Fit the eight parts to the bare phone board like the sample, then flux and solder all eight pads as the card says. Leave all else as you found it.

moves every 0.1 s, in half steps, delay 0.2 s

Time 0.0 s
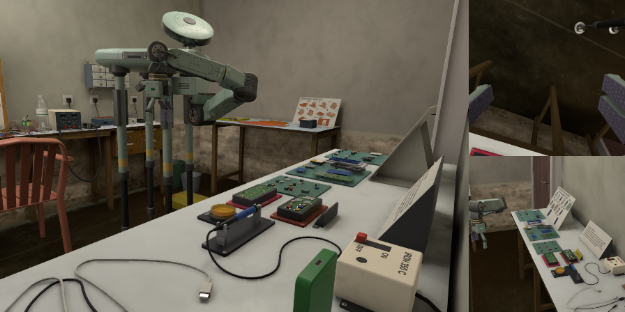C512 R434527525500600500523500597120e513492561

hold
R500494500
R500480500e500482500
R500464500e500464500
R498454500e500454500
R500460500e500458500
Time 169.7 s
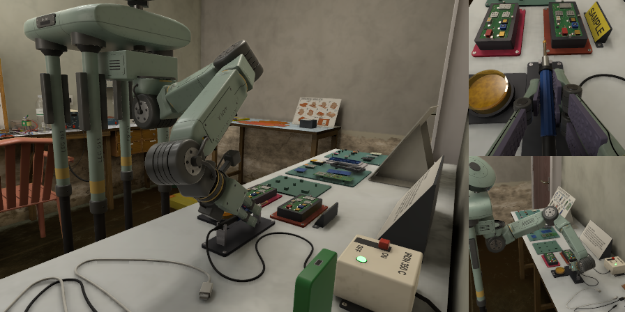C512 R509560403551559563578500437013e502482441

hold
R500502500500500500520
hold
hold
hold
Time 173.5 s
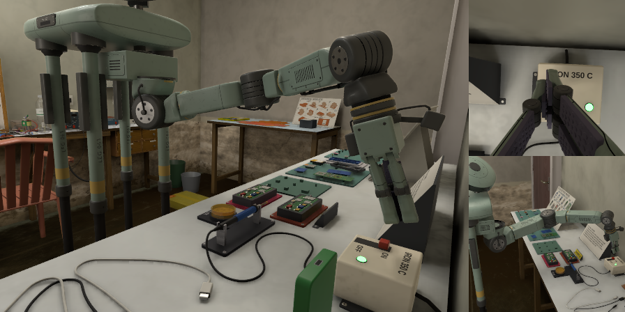C512 R566541358527594480441500420000e516495453

R505506495
R500502498
hold
hold
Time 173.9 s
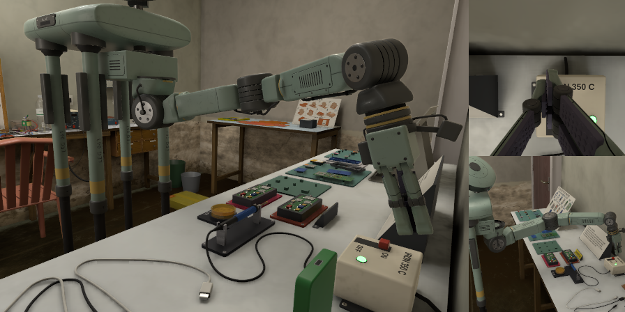C512 R568543357527594480440500420000e515497451

hold
R500514500
R498528500
R493532505
R487526510
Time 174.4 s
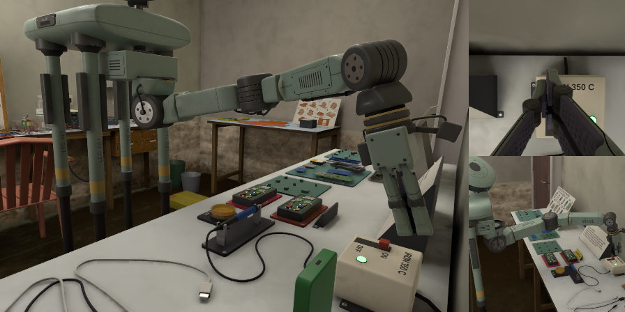C512 R568545357528594480440500420000e516498452

R482514517
R475506520
R466504526
R460504531
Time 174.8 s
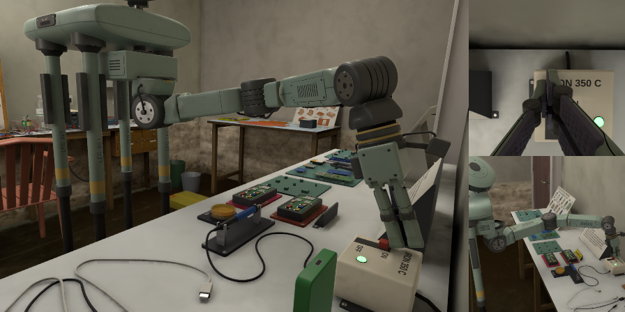C512 R567549358528593479440500420000e518499455

R460504531
R464504528
R471504523
hold
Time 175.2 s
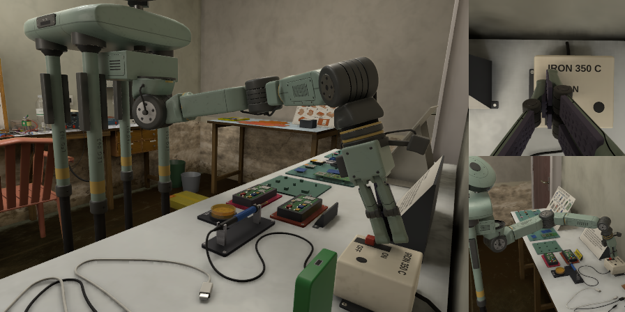C512 R562549362530593478441500420000e521498463

hold
hold
R493490505
R496476503
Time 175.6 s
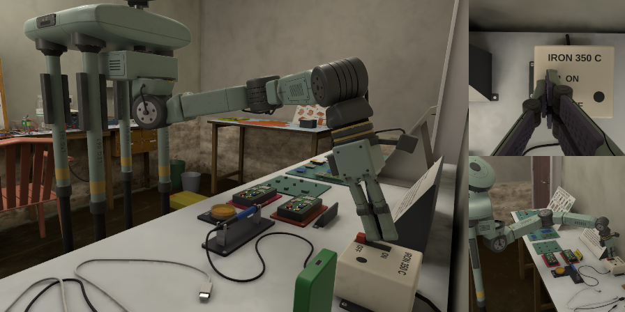C512 R560549363530593478440500420000e522497465

R493458505
R485448510502500502540
R468456525500500502540
R444464543500500502540
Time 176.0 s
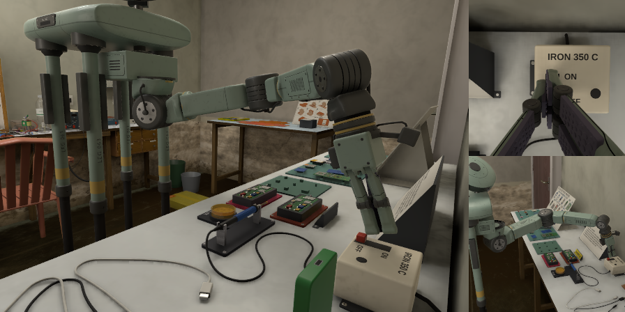C512 R559544364528594479440500420000e521495464

R434466553500500500540
R435470551502500502540
R448476541502500502540
R464484528500500502540
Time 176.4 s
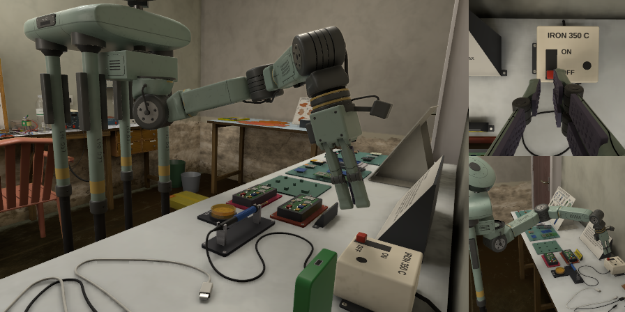C512 R549536371528594479440500420020e522489473

R480492515500500502532
hold
hold
hold
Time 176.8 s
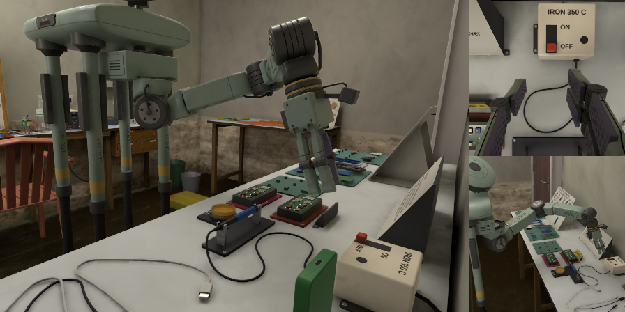C512 R541532378527594479440500420056e523485480

hold
hold
hold
hold
